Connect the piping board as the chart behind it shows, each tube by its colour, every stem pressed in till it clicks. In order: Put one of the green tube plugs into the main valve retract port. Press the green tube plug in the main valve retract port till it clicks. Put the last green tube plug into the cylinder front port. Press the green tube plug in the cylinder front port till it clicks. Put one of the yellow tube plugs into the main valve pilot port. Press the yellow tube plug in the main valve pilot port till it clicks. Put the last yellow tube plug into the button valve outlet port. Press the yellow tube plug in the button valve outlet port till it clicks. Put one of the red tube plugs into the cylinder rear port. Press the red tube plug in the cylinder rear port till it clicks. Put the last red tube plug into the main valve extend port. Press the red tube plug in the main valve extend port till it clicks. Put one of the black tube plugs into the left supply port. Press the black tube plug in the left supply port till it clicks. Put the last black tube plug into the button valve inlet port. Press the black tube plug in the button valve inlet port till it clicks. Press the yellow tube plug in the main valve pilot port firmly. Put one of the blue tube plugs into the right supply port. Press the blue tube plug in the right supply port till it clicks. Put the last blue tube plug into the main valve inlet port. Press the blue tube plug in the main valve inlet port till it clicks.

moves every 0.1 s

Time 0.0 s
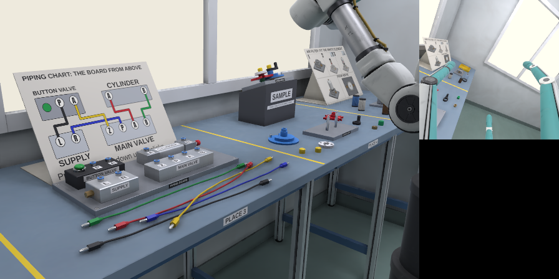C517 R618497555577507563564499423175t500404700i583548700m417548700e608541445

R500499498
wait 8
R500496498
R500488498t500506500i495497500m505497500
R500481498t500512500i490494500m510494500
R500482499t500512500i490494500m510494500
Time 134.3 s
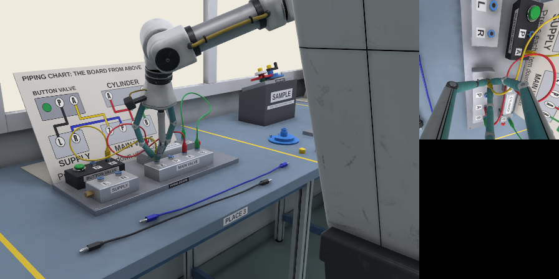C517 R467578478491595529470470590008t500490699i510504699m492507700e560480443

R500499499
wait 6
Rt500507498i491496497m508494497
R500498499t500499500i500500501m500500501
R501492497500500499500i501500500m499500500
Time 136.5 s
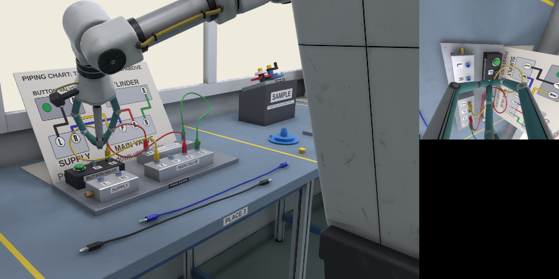C517 R437565460486586549473449582000t500494700i506504700m495503700e532477436

R448519510510500504500t500504498i496497498m506496497
R459516517507499503500t500506497i493496497m508494496e465520480
R471512521e476514485
R484506516502499502500m508495497
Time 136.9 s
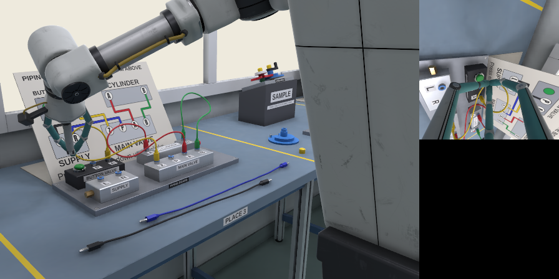C517 R419572465483580558475440576000t500495700i505503700m496503700e519484428

hold
R498499502501500501500
hold
hold
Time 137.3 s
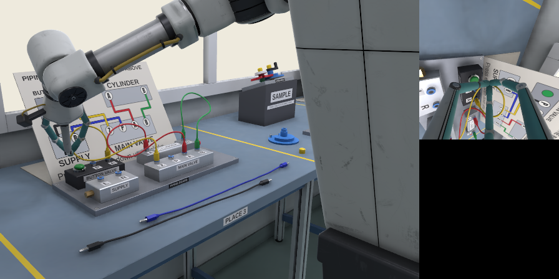C517 R417572468482579558475439575000t500495699i505503700m496503700e517485427

hold
R499500508500503500500m507496497
R497501516500506500500
R494500522500509500500t500505498
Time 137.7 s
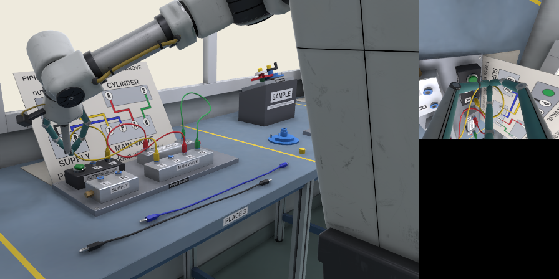C517 R417573469483579559477439576000t500495699i505503700m496503700e516486427

R492500523500510500500
R493499523500511500500t500512496i486491494m515491493
R495498523501512500500t500519492i477487489m524486488
R497498522501511500500t500521491i475485487m526484486
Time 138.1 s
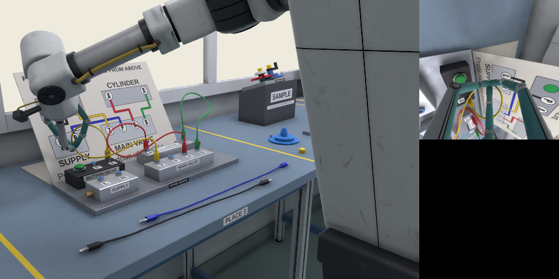C517 R415573479491579560487439578000t500496699i505503699m496503700e509490421

R499499520500510500500
R501498516500507500500
R502498511501505500500t500519492i476486488
R502496499t500512495i483490492m518489491
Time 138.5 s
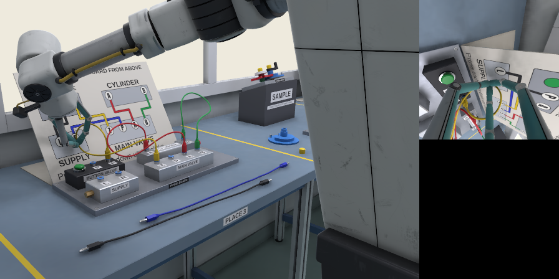C517 R415573485497580561494439579000t500497699i504503699m497503700e503493415

R502494486t500500498i497498497m503497496e502494503
R503491474t500491500i506503500m493503499e508488509
R505488466t500491501i507504500m492504500e511485512
R508485459e514484514
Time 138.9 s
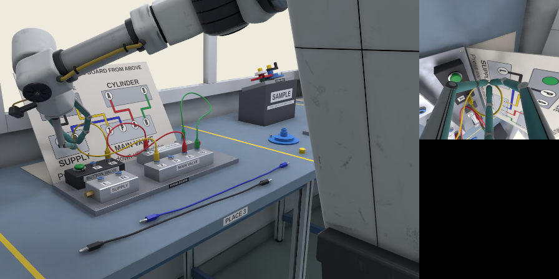C517 R416571479497579562495438579009t500489699i509505699m491505699e506489418

R510483454e513483513
R512482455e511483511
R510483460
R507489474
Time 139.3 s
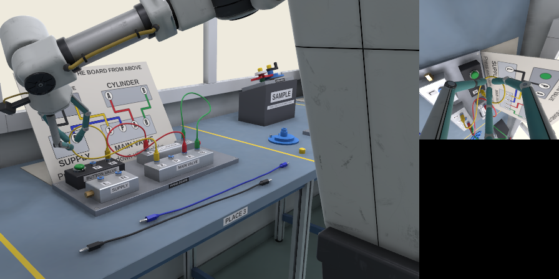C517 R419566465497579562495438578014t500486700i512507699m488507699e510483422

R504494486
R502498495
hold
hold
hold
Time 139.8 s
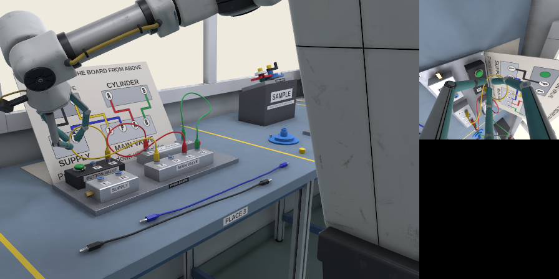C517 R420564462497579561495438579014t500486700i512507699m488507699e511482423

hold
R511494493499499500500t500495500i504503500m495502500
R523489488497496499500
R537484489492489496500t500496500
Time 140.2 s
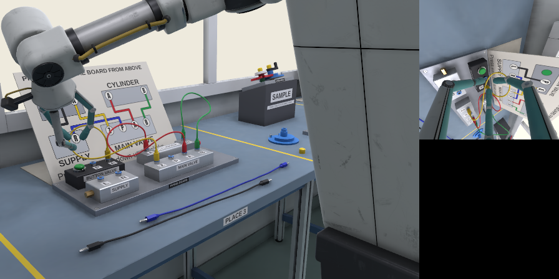C517 R424563459496580560493440580023t500482700i515509699m484509699e514481425

R545483494488481493500m499501500e555478533
R549485501484475490500i501500500e561476532
R550487506482472489500e563480528
R548489511481471489500e558483522
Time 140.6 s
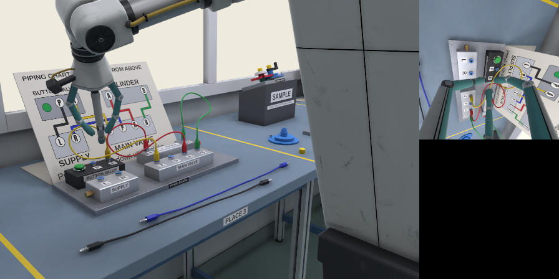C517 R440559459491590543464457583025t500481700i516509699m484509699e534473436

R547491515481471489500
R545493519481471489500
R544497521481471489500
R541499526481471488500
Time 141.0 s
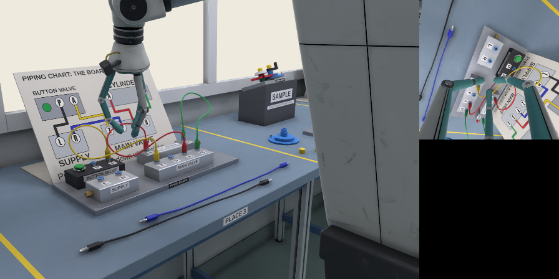C517 R456558464492598519433480572025t500481700i517509699m484509699e550470441

R538502529482472489500
R532507531485477491500
R523511530489483494500
R512513525494490496500
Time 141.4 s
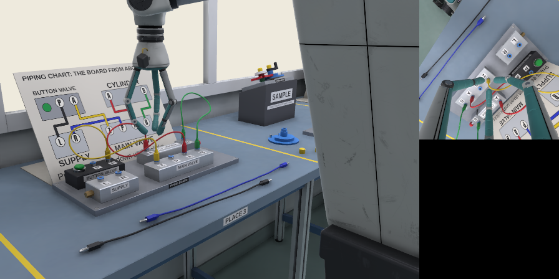C517 R466561474499600501416498554025t500481700i517509699m484509699e553472442

R502512519497495498500
R498509511
hold
hold
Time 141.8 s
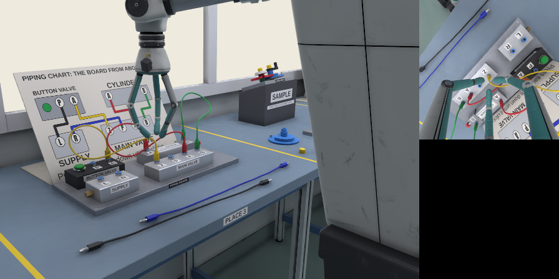C517 R466564478500600499415501552025t500481700i517509699m484509699e550475441

hold
hold
R501509499501500500500e497503500
R501519499e495507500
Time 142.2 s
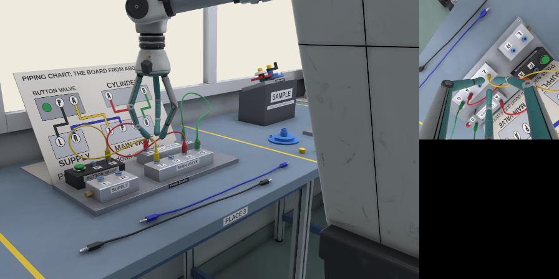C517 R467566478500600500415500552025t500481700i517509699m484509699e550475441

R501526499501499500500
R500527499501500500500t500503500i498499500m502499500
R500525499501506500500t500504499i496498499m504498499
R500521498500511500500t500508497i490495497m510494497
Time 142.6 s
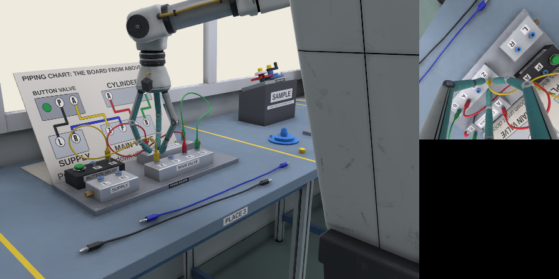C517 R467574478500600500415500553021t500484699i515508699m485508699e548479441

R500513499500510500500t500501500i499500500m501499500
Rt500497501m497502501
R500501498i505502502m496503502
Rt500502501i500499501m501500501
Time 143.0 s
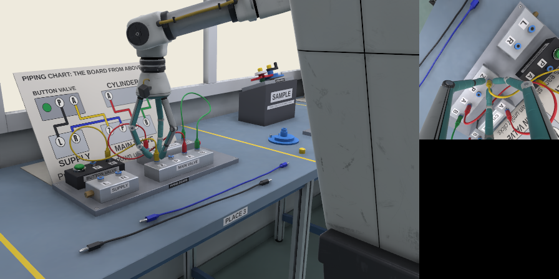C517 R466578478500600500420500560020t500484699i514508699m486508700e548481441

R500499498t500504500i497498500m504498500
Rt500505500i496497500m505497500
Rt500506500i496498500m504497500
Ri496498500m500499500
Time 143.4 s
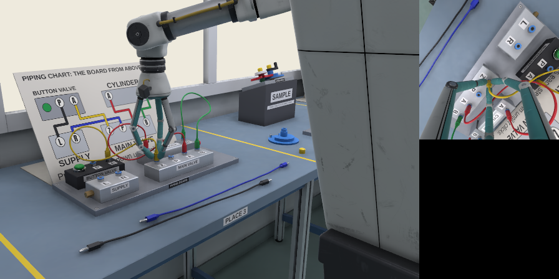C517 R467578478500600500420500560011t500488700i511506700m490506700e548481441

Rt500503499i497498499m504498499
Rt500509497i489494496m512493496
Rt500512495i486492494m516491494
hold
hold
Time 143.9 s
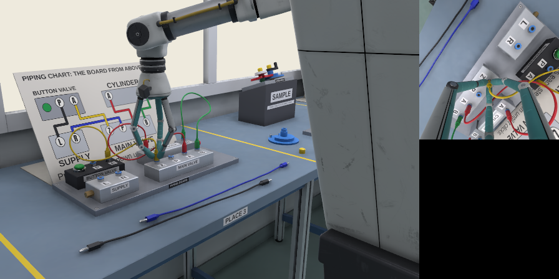C517 R467578478500600500420500560008t500490699i509506699m491506700e548481441

Ri486491494
Rt500511496m515491494
R500498498t500512496
Rm516491493
Ri485491494
hold
Rt500513495m517490493
Ri484490493
hold
R500498498500489500500m518489492
R500498498500470500500t500514495i483489493
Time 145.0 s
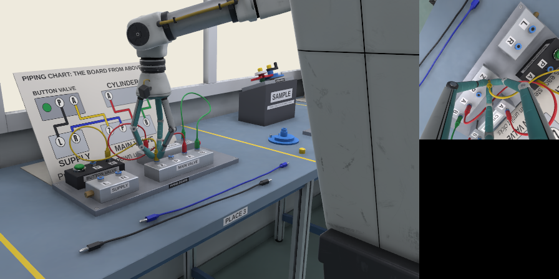C517 R467578478500600500420500560007t500491699i509506699m491505700e548481441

R500498498500453500500m519489492e500501499
R500498498500443500500i483489492
R500498498500440500500
R500498498500439500500e501502499
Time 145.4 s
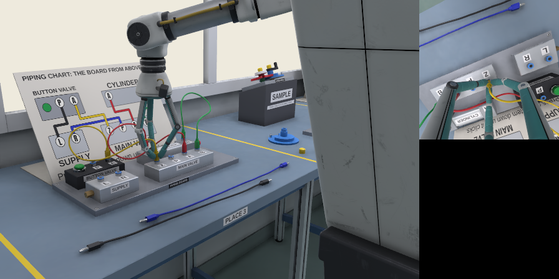C517 R467578478500600500400500503007t500491699i508506699m491505700e548482441

R500498498500438500500
R500498498501438500500
R500498498500438500500e501502499
R500498498500438500500
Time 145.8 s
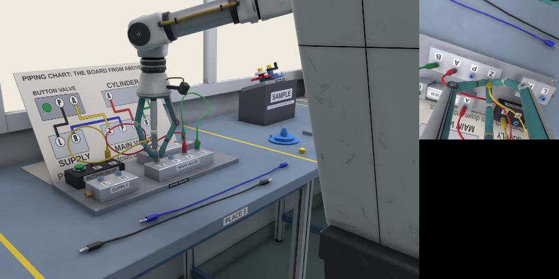C517 R467578478500600500423500436007t500490699i508506699m491505700e549482441

R500498498500449500500
R500498498500468500500
hold
hold
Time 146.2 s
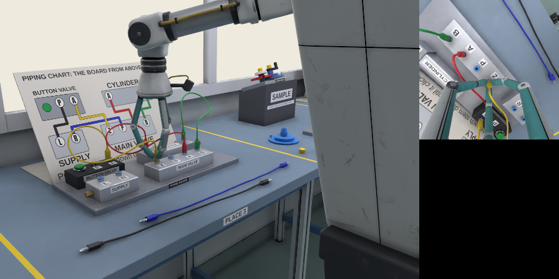C517 R467578478500600500457500410007t500490699i508506699m491505700e549483441

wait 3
Rt500511496i487492494m515492494
Rt500504498i495497498m505497498
Rt500499500i501500500m499500500
Rt500499500i501501500m499501500
Rt500499500i501501500m499501500
Rt500498500i502501500m498501500
Rt500497500i503502500m497502500
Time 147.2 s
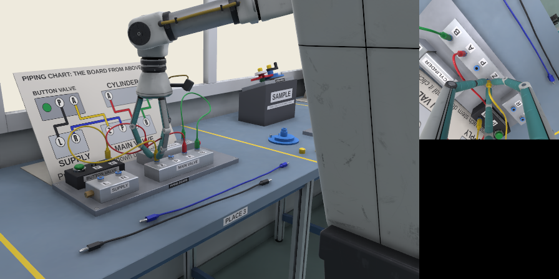C517 R467578478500600500459500409012t500487700i510507700m488506700e549483441

Rt500497500
Ri502501500
hold
R500499499500504500500
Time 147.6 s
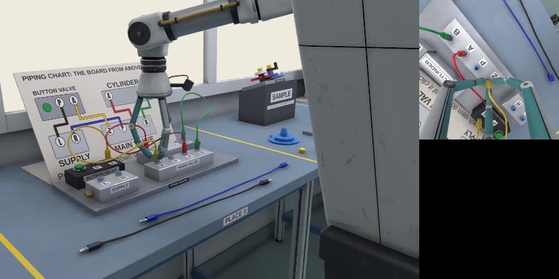C517 R467578478500600500459500409019t500484700i513508700m486508700e549483441

R500499499500522500500e499499499
R500499498500544500500m501500499
R500498498501561500500
R500498498501568500500e497500500
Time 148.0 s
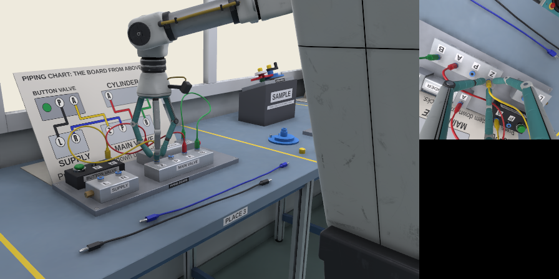C517 R466578478500600500427500432019t500484700i513508700m487507699e549482441

R500498499500570500500
R500498499500570500500e496498499
R500499499500570500500
R500499498500567500500t500503500i497498500m502499500
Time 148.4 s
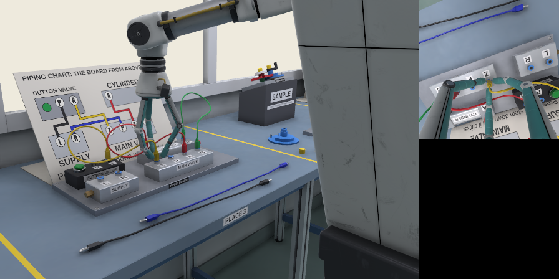C517 R466578478500600501400500507019t500484700i513508700m487507699e548481441

R500499498500548500500t500505500i496497500m504498500
R501499498500526500500t500505500i496497500e497499500
Rt500505500i495497500m504498500
Rt500501500i499499500m500499500
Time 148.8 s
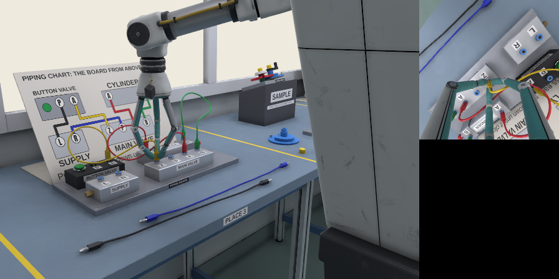C517 R467578478500600500412500547010t500489700i510506700m490507700e548481441

Rt500507497i492495496m507495497
Rt500512495i485491493m515491494
Rt500516494i481489491m519488492
R500498499500497500500
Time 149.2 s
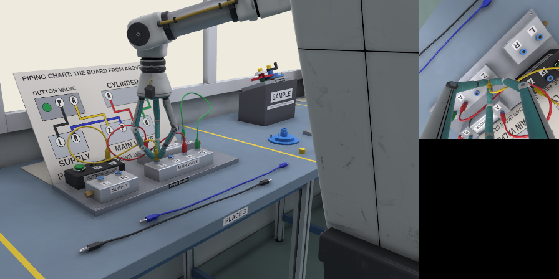C517 R467578478500600500412500547007t500491699i509505699m491506699e548481441

R500498498500480500500t500514495
R500498498500460500500
R500498498500446500500e501503499
R500498499500440500500
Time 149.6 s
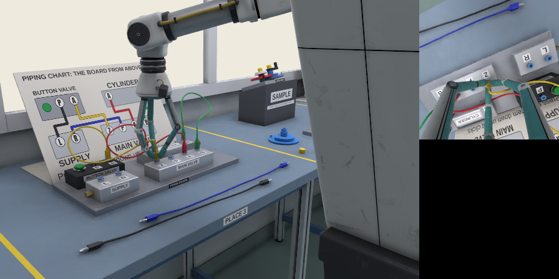C517 R467578478500600500401500513007t500491699i507506699m489504699e548481441

R500498499500438500500
R500498499500437500500e501502499
R500498499500437500500
R499498499500437500500
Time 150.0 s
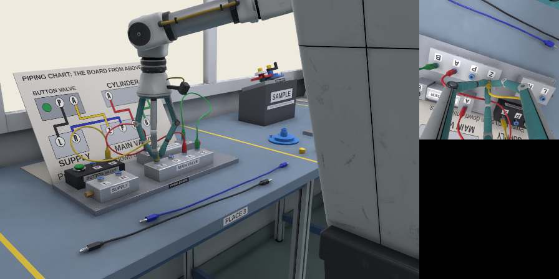C517 R467578478500600500423500437007t500491699i505507699m488503699e548482441

R499498499500437500500e499503499
R499498498500440501500
R499498498500457501500
hold
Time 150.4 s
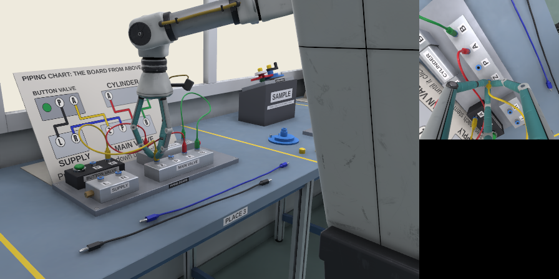C517 R467578478499600500473499404007t500491699i505507699m488503699e549483441

R499498498501491500500
hold
hold
hold
